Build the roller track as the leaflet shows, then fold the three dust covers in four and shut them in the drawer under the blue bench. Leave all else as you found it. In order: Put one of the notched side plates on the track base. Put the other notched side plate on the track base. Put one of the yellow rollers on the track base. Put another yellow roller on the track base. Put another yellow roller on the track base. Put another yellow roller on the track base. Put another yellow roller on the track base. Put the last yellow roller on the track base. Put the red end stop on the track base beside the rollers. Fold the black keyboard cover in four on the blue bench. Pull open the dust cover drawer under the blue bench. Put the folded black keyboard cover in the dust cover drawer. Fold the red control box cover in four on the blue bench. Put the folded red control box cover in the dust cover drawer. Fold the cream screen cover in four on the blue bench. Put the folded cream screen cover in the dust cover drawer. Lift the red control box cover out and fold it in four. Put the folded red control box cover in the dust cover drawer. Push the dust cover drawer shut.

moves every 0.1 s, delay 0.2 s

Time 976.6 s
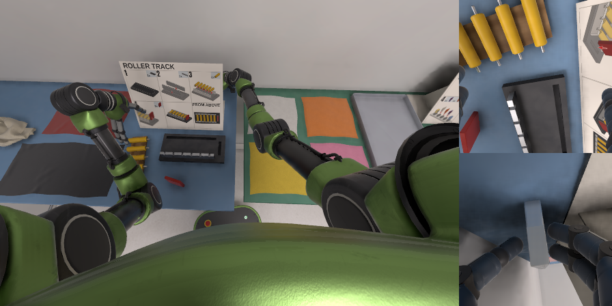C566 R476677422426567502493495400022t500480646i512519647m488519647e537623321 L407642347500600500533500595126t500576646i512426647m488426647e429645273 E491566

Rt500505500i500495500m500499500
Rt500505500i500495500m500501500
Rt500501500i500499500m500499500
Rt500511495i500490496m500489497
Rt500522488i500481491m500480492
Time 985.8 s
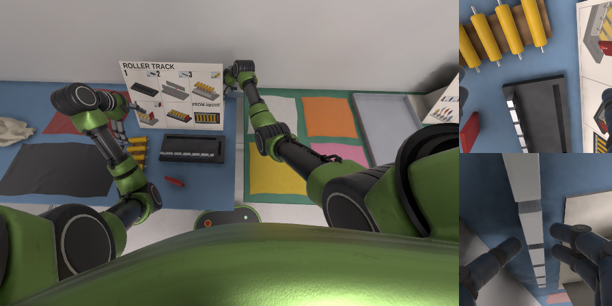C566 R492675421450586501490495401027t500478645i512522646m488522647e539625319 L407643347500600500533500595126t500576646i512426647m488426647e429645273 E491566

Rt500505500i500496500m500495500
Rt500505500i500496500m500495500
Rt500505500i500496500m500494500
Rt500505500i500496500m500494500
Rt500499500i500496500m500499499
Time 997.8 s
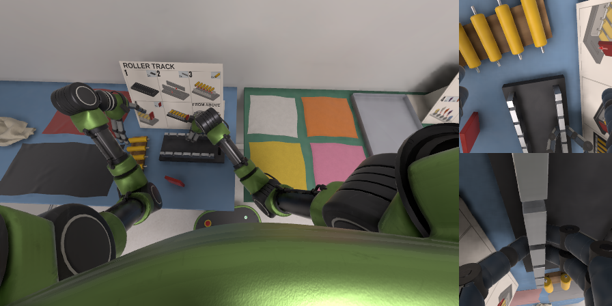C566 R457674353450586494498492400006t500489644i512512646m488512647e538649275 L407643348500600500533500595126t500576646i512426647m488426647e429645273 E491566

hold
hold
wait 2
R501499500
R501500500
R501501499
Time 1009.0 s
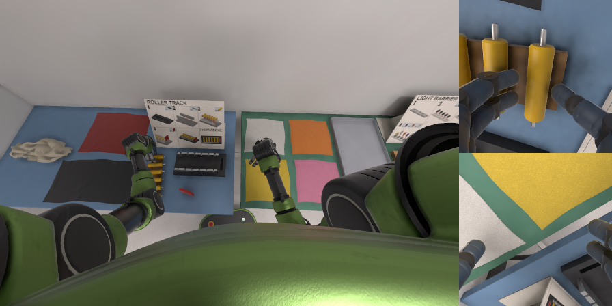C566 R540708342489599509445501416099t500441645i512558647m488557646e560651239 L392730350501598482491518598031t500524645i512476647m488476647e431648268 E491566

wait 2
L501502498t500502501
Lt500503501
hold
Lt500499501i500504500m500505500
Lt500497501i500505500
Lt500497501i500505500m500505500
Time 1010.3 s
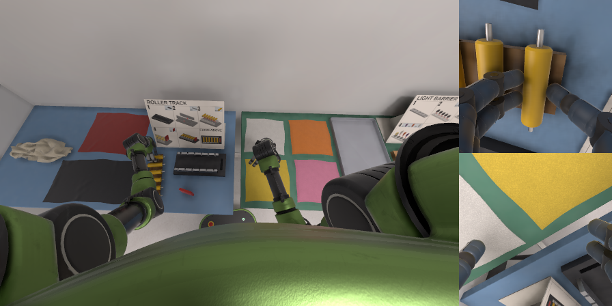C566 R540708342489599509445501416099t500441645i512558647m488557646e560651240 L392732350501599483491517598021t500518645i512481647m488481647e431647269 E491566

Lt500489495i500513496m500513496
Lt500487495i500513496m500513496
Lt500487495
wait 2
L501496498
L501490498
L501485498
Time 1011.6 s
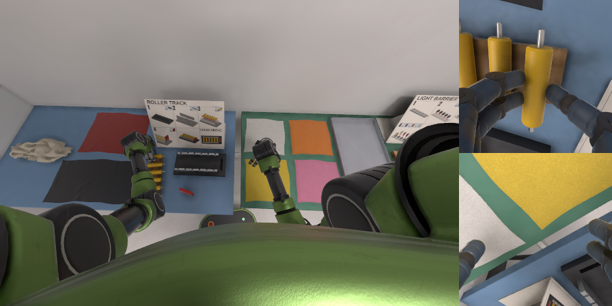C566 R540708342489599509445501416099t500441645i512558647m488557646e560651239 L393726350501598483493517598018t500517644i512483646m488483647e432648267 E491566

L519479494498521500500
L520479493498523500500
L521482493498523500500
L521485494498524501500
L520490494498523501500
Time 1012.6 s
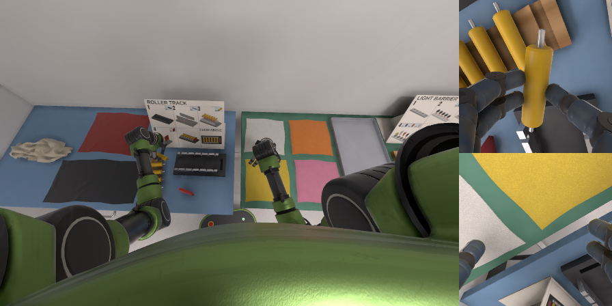C566 R540708342489599509445501416099t500441645i512558647m488557646e560651239 L407716346487597481546523586018t500517644i512483646m488483647e437650261 E491566

L519500495498523503500
L519500495498524502500
L519499496498523502500
L519499496498523502500
L519500496498523503500
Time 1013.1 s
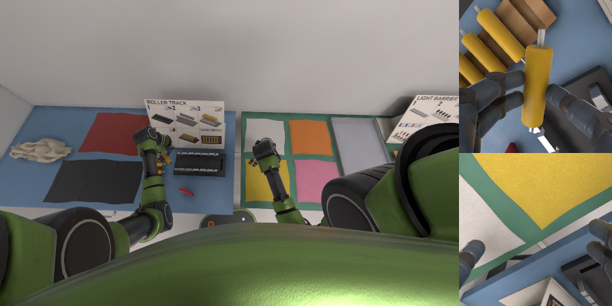C566 R540708342489599509445501416099t500441645i512558647m488557646e560651239 L414716344478596484569527567018t500517644i512483646m488483647e439651259 E491566

L519500495498523503500
L519500495498523503500
L519500495498523503500
L518500496498523502500
L519500496498524502500
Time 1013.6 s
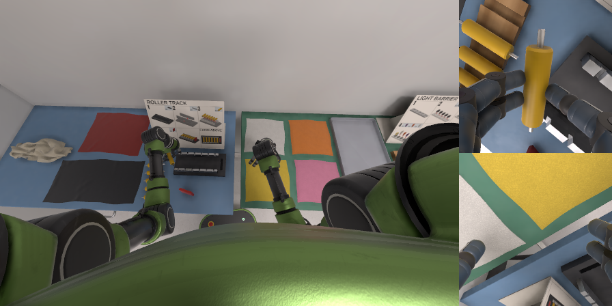C566 R540708342489599509445501416099t500441645i512558647m488557646e560651239 L421716343470595490585532542018t500517644i512483646m488483647e442651258 E491566

L518500496498523502500
L519500495498523503500
L517501495498522503500
L515502496498521503500
L511505497499515502500
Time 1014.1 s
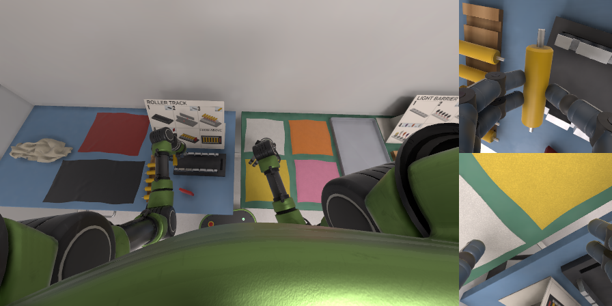C566 R540708342489599509445501416099t500441645i512558647m488557646e560651239 L428716342464593498593536512018t500517644i512483646m488483647e443652256 E491566

L507508498
L504510498
L502511499
L501508499
hold
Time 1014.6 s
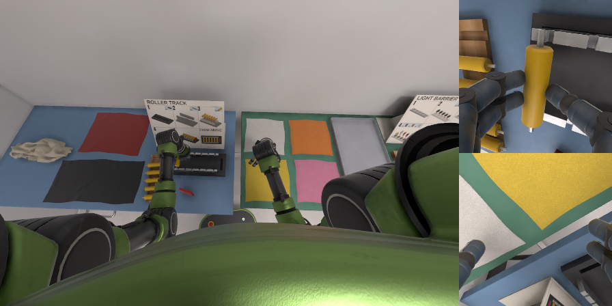C566 R540708342489599509445501416099t500441645i512558647m488557646e560651239 L431719342462593502593538497018t500517644i512483646m488483647e444652255 E491566

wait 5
L499500498
hold
hold
L500499499
hold
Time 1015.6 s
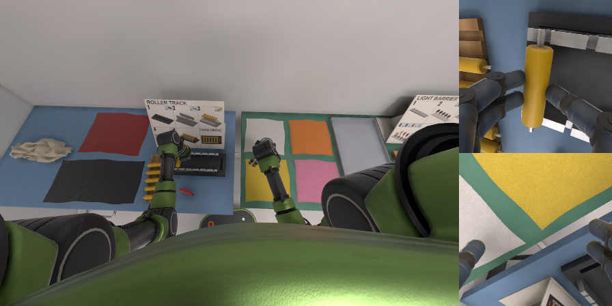C566 R540708342489599509445501416099t500441645i512558647m488557646e560651239 L431721341462593502593538497018t500517644i512483646m488483647e444652255 E491566

hold
L500501500
L500503500
L500505499
L501506499
L501507499
L501508499
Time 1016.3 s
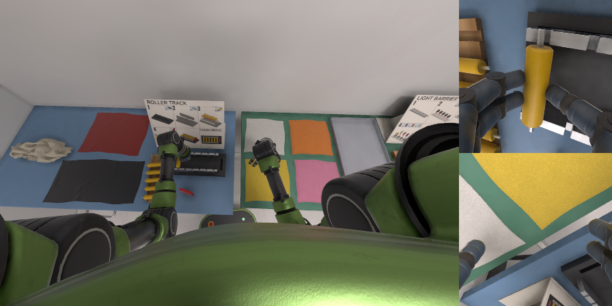C566 R540708342489599509445501416099t500441645i512558647m488557646e560651239 L431722341462593502593538497018t500517644i512483646m488483647e444652255 E491566

L500509499
L500508499
L500506499
hold
hold
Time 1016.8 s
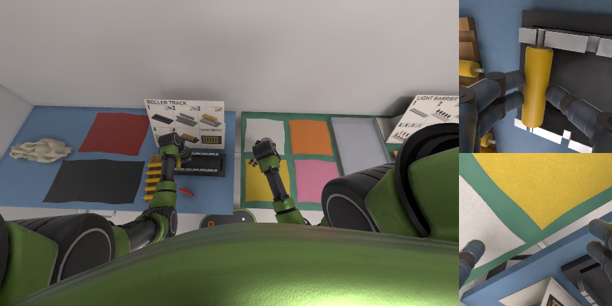C566 R540708342489599509445501416099t500441645i512558647m488557646e560651239 L431725341462593502593538497018t500517644i512483646m488483647e444652256 E491566

hold
Lt500491497i500509497m500509497
Lt500497499i500503499m500503499
Lt500501500i500499500m500499500
Lt500502500i500498500m500498500
Lt500503500i500497500m500497500
Lt500504500i500496500m500496500
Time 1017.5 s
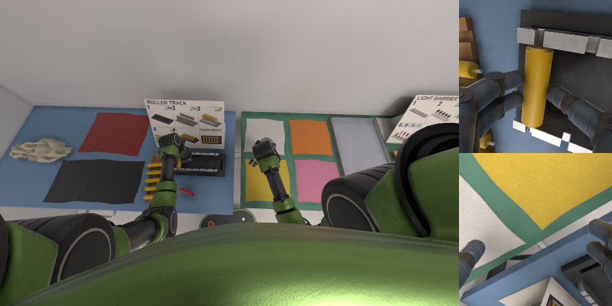C566 R540708342489599509445501416099t500441645i512558647m488557646e560651240 L431726341462593502593538497021t500519645i512481647m488481647e444652256 E491566

hold
Li500497500m500497500
Lt500502501
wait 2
L501492499t500501500
L501484499
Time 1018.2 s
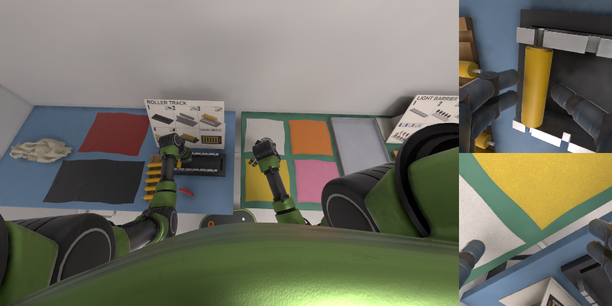C566 R540708342489599509445501416099t500441645i512558647m488557646e560651239 L431726341462593502593538497031t500524645i512476647m488476647e444652256 E491566

L501479499
L500478499
L497481499500494499500
L493485499500488498500
L487489499501482496500
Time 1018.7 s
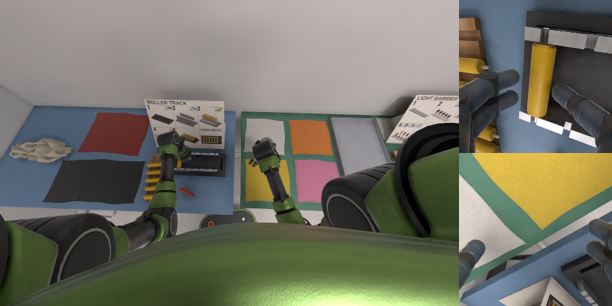C566 R540708342489599509445501416099t500441645i512558647m488557646e560651239 L432721341462593503593538497032t500525646i512476647m488476647e444652255 E491566

L483493499502479496500
L481495499502477495500
L480497498502476495500
L480497498502476495500
L480497498502476496500
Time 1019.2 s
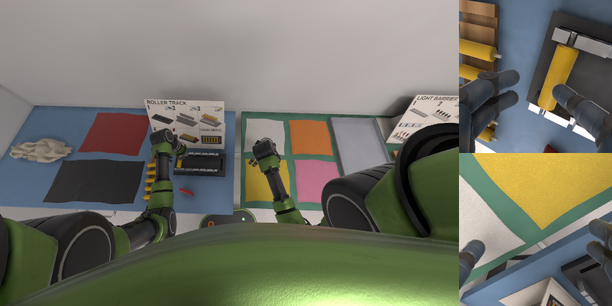C566 R540708342489599509445501416099t500441645i512558647m488557646e560651239 L427717341467594496593534517032t500525646i512476647m488476647e443652255 E491566

L480497498502476496500
L480497498502476496500
L480497498502476495500
L480498498502476495500
L480499498502476496500
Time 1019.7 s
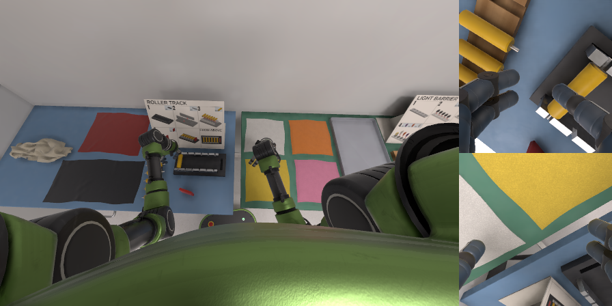C566 R540708342489599509445501416099t500441645i512558647m488557646e560651239 L419716340475596489584527547032t500525646i512476647m488476647e441652255 E491566

L480500498502476496500
L480502498502476497500
L481504498503476498500
L481506498503475499500
L481507497503475500500
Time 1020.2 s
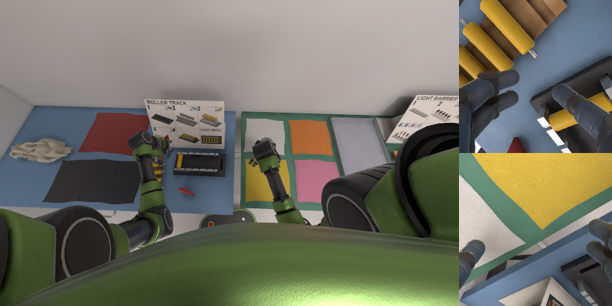C566 R540708342489599509445501416099t500441645i512558647m488557646e560651239 L412716340486598485566521573032t500525646i512476647m488476647e440652255 E491566

L481508497503475500500
L481508497503476500500
L481508497503476499500
L481507498503476499500
L480508497502476499500
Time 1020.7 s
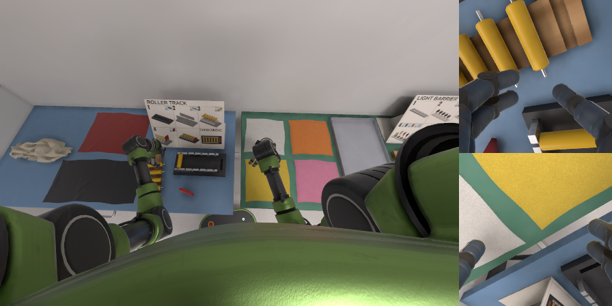C566 R540708342489599509445501416099t500441645i512558647m488557646e560651240 L404719339492599485538517591032t500525646i512476647m488476647e439652254 E491566

L481508498502476500500
L481508498503476500500
L484509498503477500500
L487510498502482500500
L491512498
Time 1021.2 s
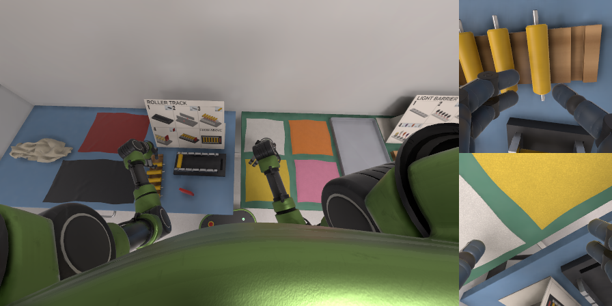C566 R540708342489599509445501416099t500441645i512558647m488557646e560651240 L397722339499599486507514599032t500525646i512476647m488476647e438652254 E491566

L495514498
L498516499
L500516499
L500515499
L500511499
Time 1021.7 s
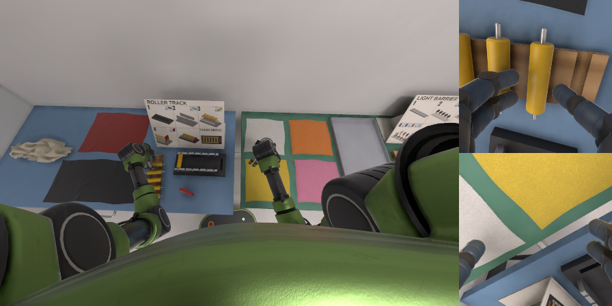C566 R540708342489599509445501416099t500441645i512558647m488557646e560651240 L393727338501599488491512599032t500525646i512476647m488476647e437652255 E491566

hold
hold
hold
hold
Lt500495500i500505500m500505500
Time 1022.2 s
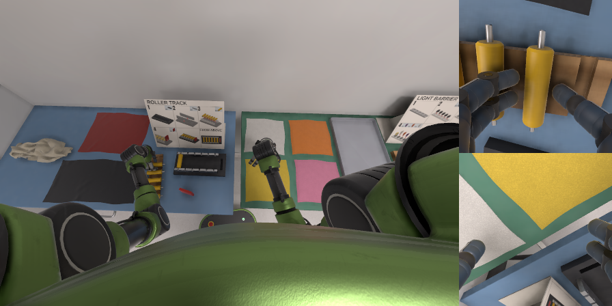C566 R540708342489599509445501416099t500441645i512558647m488557646e560651239 L393732338501599488492512599032t500525646i512476647m488476647e437651256 E491566

hold
Lt500495500i500505500m500505500
Lt500495500i500505500m500506500
Lt500495500i500505500m500506500
Lt500500499i500502500m500501500
Lt500494498i500505498m500505498
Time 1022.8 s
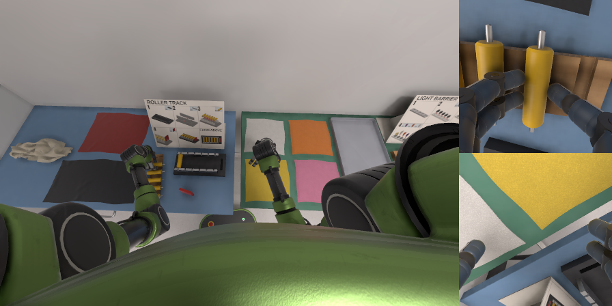C566 R540708342489599509445501416099t500441645i512558647m488557646e560651239 L393732338501599488492512599020t500520646i512482647m488482647e437651256 E491566

Lt500488495i500509496m500509496
Lt500484493i500512495m500512495
Lt500485494i500511496
hold
hold
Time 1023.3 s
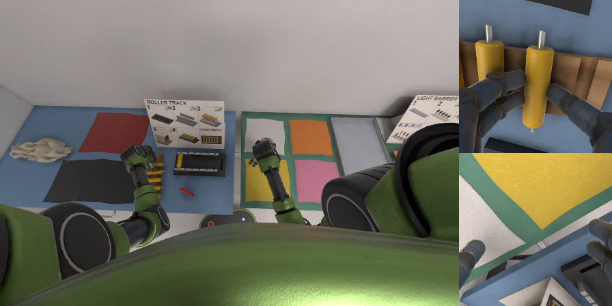C566 R540708342489599509445501416099t500441645i512558647m488557646e560651239 L393732338501599488492512599017t500518645i512483646m488483647e437651256 E491566

L501493499
L501486499
L502480500
L504478500
L507478500499505500500
L512479500498512500500
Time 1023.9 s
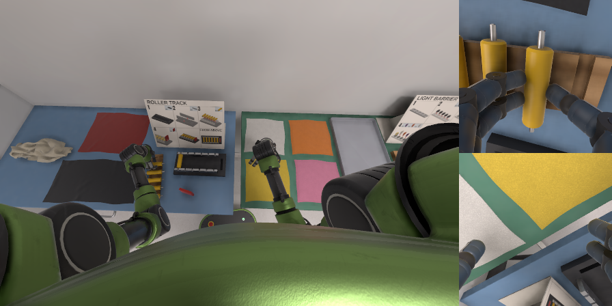C566 R540708342489599509445501416099t500441645i512558647m488557646e560651239 L393729338501599488492512599017t500518645i512483646m488483647e437652255 E491566

L517480500497518500500
L521481501496521501500
L524481501496523501500
L525482501496524501500
L525483501496524500500
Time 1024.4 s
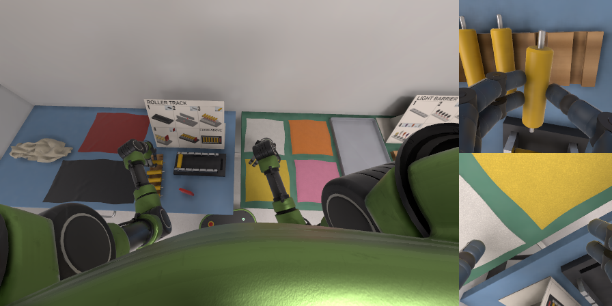C566 R540708342489599509445501416099t500441645i512558647m488557646e560651240 L398721339498599485506515599017t500518645i512483646m488483647e438652254 E491566

L525485501496524500500
L525489501496524501500
L525493501497524502500
L525497500497524502500
L524499500497524503500
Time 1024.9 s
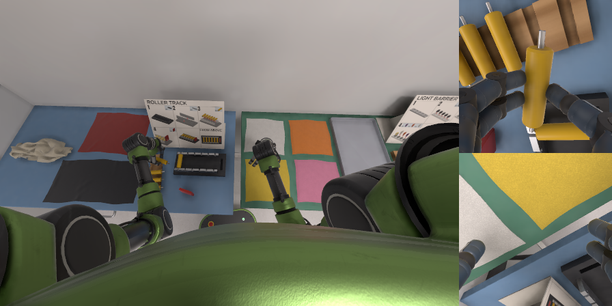C566 R540708342489599509445501416099t500441645i512558647m488557646e560651240 L407715339491598482537520591017t500518645i512483646m488483647e440652254 E491566

L524500500498524503500
L524501500498524503500
L524501500498524503500
L524501501498524502500
L524501501498524503500
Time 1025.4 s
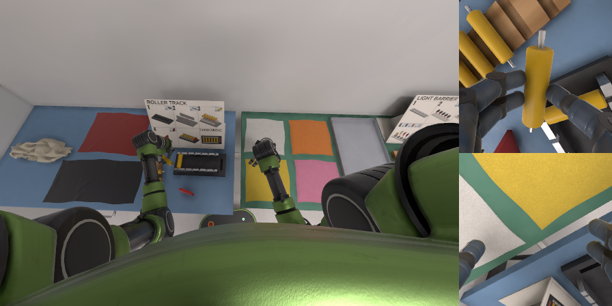C566 R540708342489599509445501416099t500441645i512558647m488557646e560651239 L416715340481597483563525573017t500518645i512483646m488483647e441652254 E491566

L524501500498524503500
L524501500498524503500
L524501500498524502500
L524502500498524502500
L524502500498524502500
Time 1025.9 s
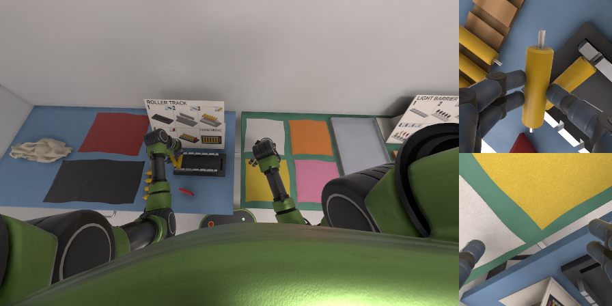C566 R540708342489599509445501416099t500441645i512558647m488557646e560651239 L425715340472595488582530549017t500518645i512483646m488483647e443652254 E491566

L524502500498524503500
L524501500498524503500
L523502500498524503500
L521503499498523503500
L517505499498518502500
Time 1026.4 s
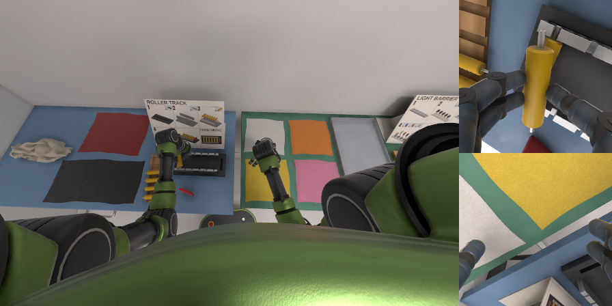C566 R540708342489599509445501416099t500441645i512558647m488557646e560651239 L434716341466594495592535519017t500518645i512483646m488483647e444652254 E491566

L513507499499512501500
L508509500
L504510500
L501508499500501500500
hold
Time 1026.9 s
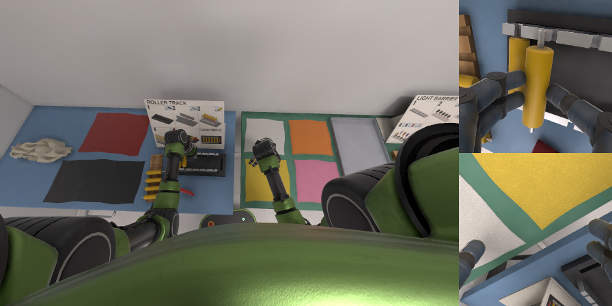C566 R540708342489599509445501416099t500441645i512558647m488557646e560651239 L441719341463593501593537497017t500518645i512483646m488483647e445652255 E491566

Lt500487495i500512495m500512495
L500500499
hold
hold
L500501499
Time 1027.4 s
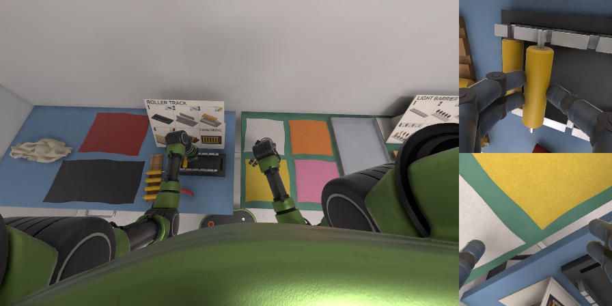C566 R540708342489599509445501416099t500441645i512558647m488557646e560651239 L441721341463593502593537496017t500518645i512484646m488484646e446652255 E491566

L500503499
L500504499
L501505499
L501505499
L501506499
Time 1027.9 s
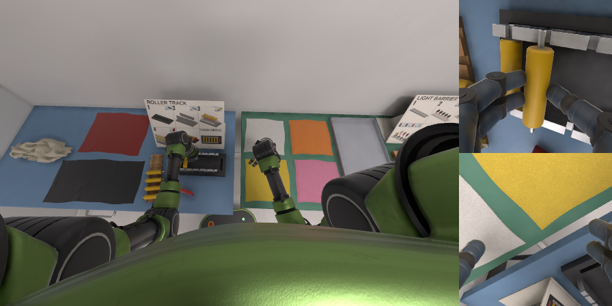C566 R540708342489599509445501416099t500441645i512558647m488557646e560651239 L441722341463593502593537496017t500518645i512484646m488484646e446652255 E491566

L500506499
L500507499
L500507499
L500507499
hold
